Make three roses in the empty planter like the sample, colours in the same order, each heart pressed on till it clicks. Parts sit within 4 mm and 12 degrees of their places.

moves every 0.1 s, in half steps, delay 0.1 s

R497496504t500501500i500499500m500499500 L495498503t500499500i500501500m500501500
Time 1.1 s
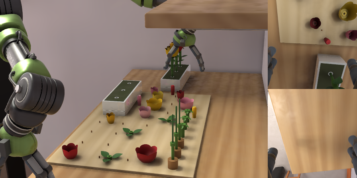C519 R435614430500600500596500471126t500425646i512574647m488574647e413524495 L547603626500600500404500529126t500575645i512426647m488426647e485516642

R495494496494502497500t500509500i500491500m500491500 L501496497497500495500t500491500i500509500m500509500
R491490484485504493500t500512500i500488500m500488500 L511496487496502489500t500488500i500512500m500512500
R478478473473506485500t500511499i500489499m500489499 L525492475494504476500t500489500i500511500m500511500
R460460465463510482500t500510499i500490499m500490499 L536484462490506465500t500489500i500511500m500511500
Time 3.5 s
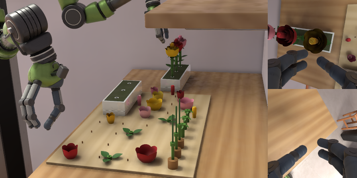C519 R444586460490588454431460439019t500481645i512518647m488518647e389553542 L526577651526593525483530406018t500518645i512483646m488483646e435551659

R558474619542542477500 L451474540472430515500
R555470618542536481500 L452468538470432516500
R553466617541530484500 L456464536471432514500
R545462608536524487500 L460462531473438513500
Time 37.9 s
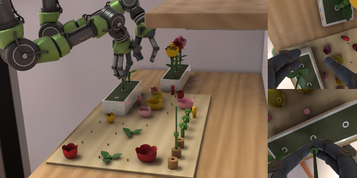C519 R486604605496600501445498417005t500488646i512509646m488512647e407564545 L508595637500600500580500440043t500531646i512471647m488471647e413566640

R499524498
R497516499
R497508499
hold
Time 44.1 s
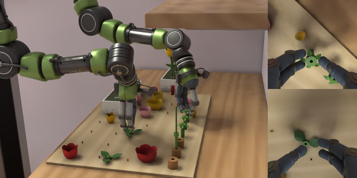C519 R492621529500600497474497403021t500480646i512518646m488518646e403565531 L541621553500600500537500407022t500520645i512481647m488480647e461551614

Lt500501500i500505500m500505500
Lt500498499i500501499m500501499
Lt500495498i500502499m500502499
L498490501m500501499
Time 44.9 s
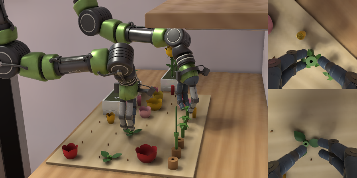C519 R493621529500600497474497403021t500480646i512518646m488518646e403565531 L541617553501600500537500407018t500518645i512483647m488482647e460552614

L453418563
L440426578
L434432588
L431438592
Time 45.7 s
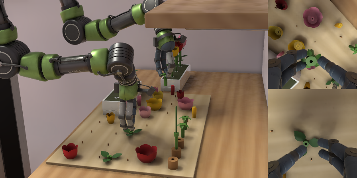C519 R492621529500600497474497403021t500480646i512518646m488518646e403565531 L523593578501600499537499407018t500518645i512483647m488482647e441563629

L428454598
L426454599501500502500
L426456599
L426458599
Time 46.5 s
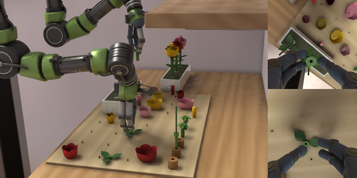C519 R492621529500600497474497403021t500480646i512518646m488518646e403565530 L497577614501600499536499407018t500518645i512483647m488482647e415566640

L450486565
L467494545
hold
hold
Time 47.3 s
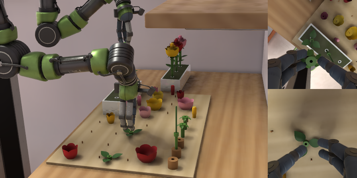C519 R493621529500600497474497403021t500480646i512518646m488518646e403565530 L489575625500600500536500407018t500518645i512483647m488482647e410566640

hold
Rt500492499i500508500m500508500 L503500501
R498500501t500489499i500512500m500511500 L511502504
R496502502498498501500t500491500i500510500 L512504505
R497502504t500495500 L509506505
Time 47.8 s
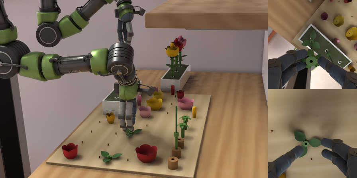C519 R492621529500600497474497403037t500472645i512526647m488526646e403565530 L490575625500600500536500407018t500518645i512483647m488482647e411566640

R497502504 L502508504
R497502504 L498510501
R496506502 L497512499
R496512502 L497518499
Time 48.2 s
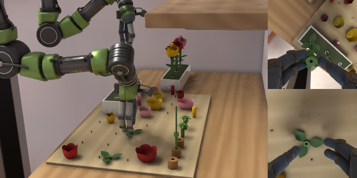C519 R492622529499600496475496403043t500469645i512529647m488529646e403565531 L491577626500600500536500407018t500518645i512483647m488482647e411566640

R496520500 L497526499
R498528501 L498536501
R498528501 L498546501
R498524501 L498554501
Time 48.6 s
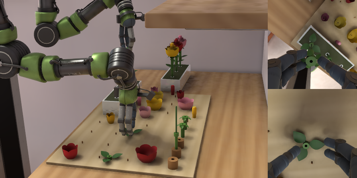C519 R492625529499600496475496403043t500469645i512529647m488529646e403565531 L491582625499600500536500407018t500518645i512483647m488482647e409566640

R498514501 L498556501
L498550501
R497502499 L497540499
L497528499
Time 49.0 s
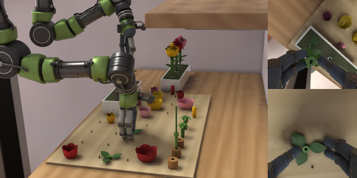C519 R492628530499600496475496403043t500469645i512529647m488529646e403565531 L491591625499600500536500407018t500518645i512483647m488482647e404565640

L497518499
hold
L498502501
hold
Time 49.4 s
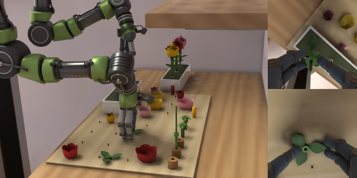C519 R492628529499600496475496403043t500469645i512529647m488529646e403565531 L491594625500600500536500407018t500518645i512483647m488482647e403565640

hold
Rt500505500i500495500m500495500 Lt500499500
Lt500501500i500501500m500501500
Ri500495500 Lt500501500i500498500m500498500
Rt500505500i500495500m500496500 Lt500502500i500497500m500497500
Rt500505500i500495500m500496500 Lt500504500i500495500m500495500
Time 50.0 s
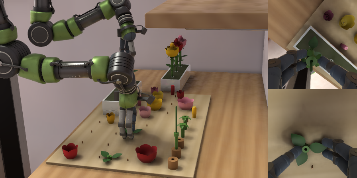C519 R492628529499600497475496403036t500472645i512525647m488525646e403565531 L491594626500600500536500407020t500520646i512482647m488482647e402565640

Rt500501500i500495500m500496500
Rt500502500i500499500m500499500 Li500497500m500497500
Rt500503499i500499499 Li500498500m500498500
R498492501 L497490499
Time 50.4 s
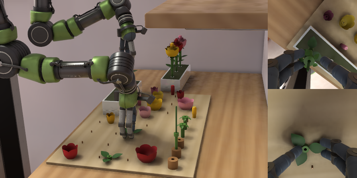C519 R492628529499600497475496403033t500473646i512522647m488523647e403565531 L491594625500600500536500407028t500523646i512478647m488478647e403565640

R499474503t500504499i500498499 L497474499
R498448514m500498500 L498450501
R495428531 L500428500
R490416556 L516418497
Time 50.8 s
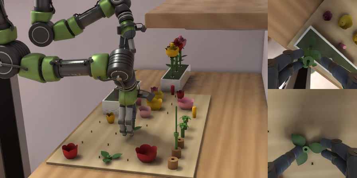C519 R492624530499600496475496403032t500474645i512523646m488523647e403565531 L491591625500600500536500407030t500523646i512477647m488477647e404565640

R486412576 L542418490
R485414592 L570430483500502500500
R486418598 L590444480i500501500
R486422603 L598456476m500501500
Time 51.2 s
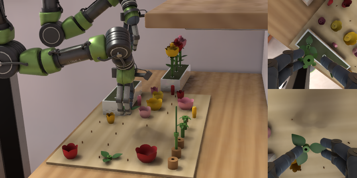C519 R490610541500600496475496403032t500474645i512523646m488523647e401566533 L497577624500600500536500407030t500523646i512477647m488476647e417566640

R484426604 L598468476
R481428607 L584480481
R481432610 L564494484501500497500m500501500
R480434613 L542502490
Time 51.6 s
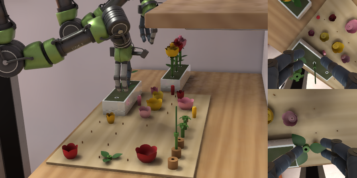C519 R488597559499600496475496403032t500474645i512523646m488523647e402565535 L513571620499600500535500406029t500523646i512477647m488477647e436564640

R481438614
R481440614
R481446616503502501500
R481454616
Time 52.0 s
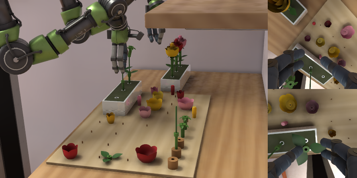C519 R485586579499600496475496403032t500474645i512523646m488523647e406565539 L519572619500600500535500406029t500523646i512477647m488477647e441563639

R481466612
R482486596
R486506571
R490518543
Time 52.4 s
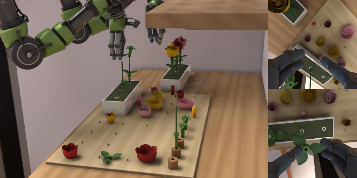C519 R483580598499600496474496403032t500474645i512523646m488523647e411563546 L519572619500600500535500406029t500523646i512477647m488477647e441563639

hold
hold
hold
hold
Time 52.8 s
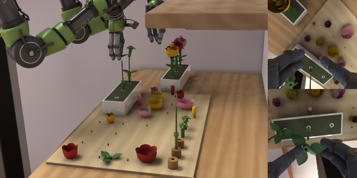C519 R482582604499600497474496403032t500474645i512523646m488523647e411563547 L519572619500600500535500406029t500523646i512477647m488477647e440563639

hold
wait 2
L496498496
hold
hold
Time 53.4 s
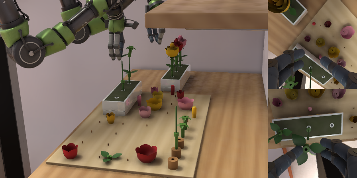C519 R482583604499600497474497403032t500474645i512523646m488523647e411563547 L519572619500600500535500406029t500523646i512477647m488477647e440563639

hold
hold
R507500492
R517502485499500503500
R517504485
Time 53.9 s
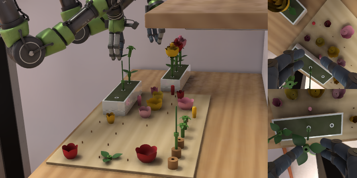C519 R482583603499600497474497403031t500474645i512523646m488523647e411563547 L519572619500600500535500406029t500523646i512477647m488477647e440563639

R509506491
R500508496
R497510499
R497516499
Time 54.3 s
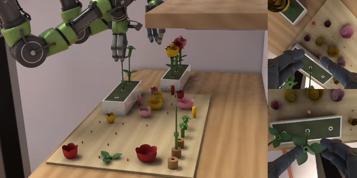C519 R484584602497600496475496403031t500474645i512523646m488523647e413562547 L519572619500600500535500406029t500523646i512477647m488477647e440563639

R497524499
R496536497
R496548497
R497558499
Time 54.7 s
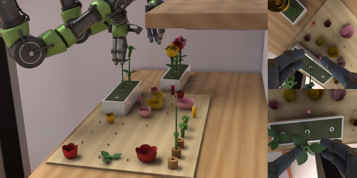C519 R484589602498600496475496403031t500474645i512523646m488523647e411563546 L519572619500600500535500406029t500523646i512477647m488477647e440563639

R497564499
R497560499
R497552499
R497538499
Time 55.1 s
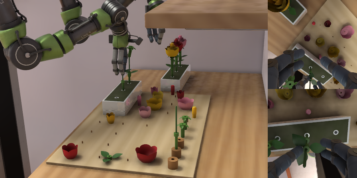C519 R484598602497600496474496403031t500474645i512523646m488523647e409564545 L519572619500600500535500406029t500523646i512477647m488477647e440563639

R497526499
R497514499
hold
hold
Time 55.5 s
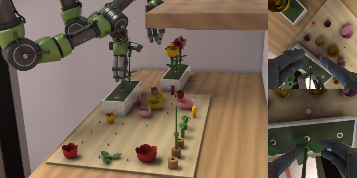C519 R484604602498600496474496403031t500474645i512523646m488523647e408564544 L519572619500600500535500406029t500523646i512477647m488477647e440563639

hold
Rt500501500i500499500
R497494499m500499500
R497478499t500499500i500501500m500501500
R497456499t500498500i500502500m500503500
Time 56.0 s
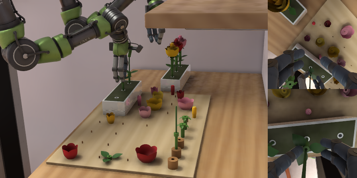C519 R484604602498600496475496403032t500474645i512523647m488523647e408564544 L519572619500600500535500406029t500523646i512477647m488477647e440563639

R497426499t500496500i500504500m500504500
R499402498t500496500i500505500m500505500
R500380496t500498500m500505500
R503372487500504500500t500499500i500503500
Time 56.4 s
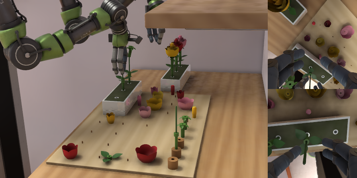C519 R484593602498600497475496403039t500470646i512527647m488527647e410563545 L519572619500600500535500406029t500523646i512477647m488477647e440563639

R512382461500506500500
R524400430500510500500 L498498496
R535430400500510500500 L502502481
R540454382502512499500 L506508462
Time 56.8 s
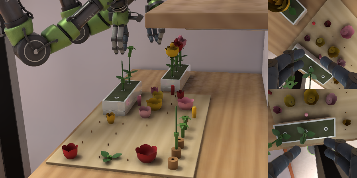C519 R486573596498600497472496404043t500470646i512529647m488530647e416561547 L519572619500600500535500406029t500523646i512477647m488477647e440563639

R545478373500514500500 L511520437
R546492371500516500500 L515530417
R546502371500516500500 L520540401
R546508371499516498500 L523546393
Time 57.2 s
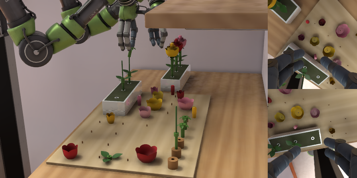C519 R495568573498600498463497407043t500470646i512529647m488530647e421560540 L521576608500600501535501406029t500523646i512477647m488477647e442563636

R546514371501516497500 L523550388
R546518372501516497500 L523552388
R546522372501516497500 L523554388
R545524373499516498500 L523554388
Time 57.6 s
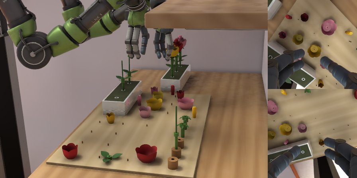C519 R503570554498600499455499411043t500470646i512529647m488530647e423560535 L525583591500600501535501406029t500523646i512478647m488477647e444562632

R545526373499518498500 L523554388
R545528375499518498500 L521556389
R545530375499516498500 L522556391
R546532377499514498500 L522556391
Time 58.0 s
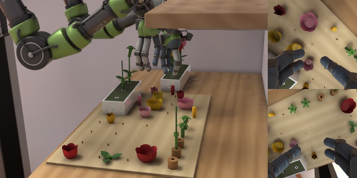C519 R512575529499600500445499416043t500470646i512529647m488530647e427558526 L530594570500600501535501406029t500523646i512478647m488477647e450559623

R545534378499514498500 L524556390497498499500
R545534378499514498500 L523558393
R543534383499512498500 L521556398
R538532392499510498500 L519554408
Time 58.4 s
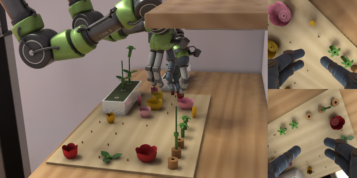C519 R519580511499600500439500420043t500470646i512529647m488530647e431555520 L534603553500600501536501407029t500523646i512478647m488477647e455555616

R531528413499508498500 L517546425
R524520435499506498500 L512536447
R513510463499504498500 L506522471
hold
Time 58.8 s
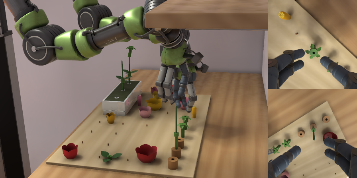C519 R525586494500600500435500424043t500470646i512529647m488530647e436551513 L537612539500600501536501407029t500523646i512478647m488477647e461548607

hold
R497498504
hold
hold
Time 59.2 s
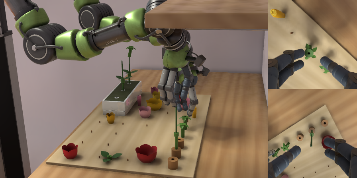C519 R526586492500600500435500424043t500470646i512529647m488530647e437550512 L538614537500600500536500407029t500523646i512478647m488477647e462547606

hold
R499498503
R500498504 L500498504
hold
R498498505 L500498504
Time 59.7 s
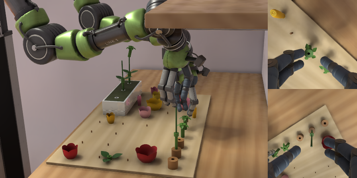C519 R526587492500600500435500424043t500470646i512529647m488530647e437550512 L538614537500600500536500407029t500523646i512478647m488477647e462547606

hold
hold
hold
L496502506
L495506512
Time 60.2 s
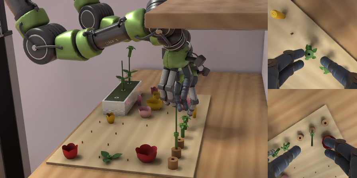C519 R526587492500600500435500424043t500470646i512529647m488530647e437551513 L538614538500600500536500407029t500523646i512478647m488477647e462547606

L495512512
L495516509
L496524504
L497528504
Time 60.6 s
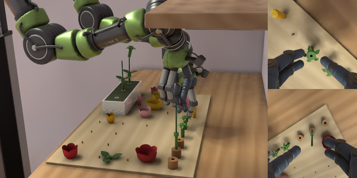C519 R526587492500600500435500424043t500470646i512529647m488530647e437551513 L537617539500600500536500407029t500523646i512478647m488477647e462548607

L498526501
L498518501
hold
hold
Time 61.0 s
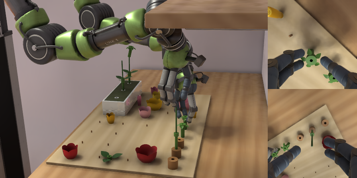C519 R526587492500600500435500424043t500470646i512529647m488530647e437551513 L537620539500600500536500407029t500523646i512478647m488477647e463547606

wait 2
R499498503 L499498503
Lt500495500i500506500m500505500
hold
Lt500495500i500506500m500505500
Lt500495500i500506500m500505500
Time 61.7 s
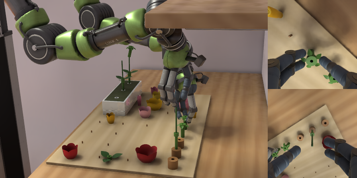C519 R526587492500600500435500424043t500470646i512529647m488530647e437550513 L537621539500600500536500407022t500520646i512481647m488480647e463547606

Lt500499500i500506500m500506500
Li500501499m500503499
Lt500495498i500504498
Lt500493498
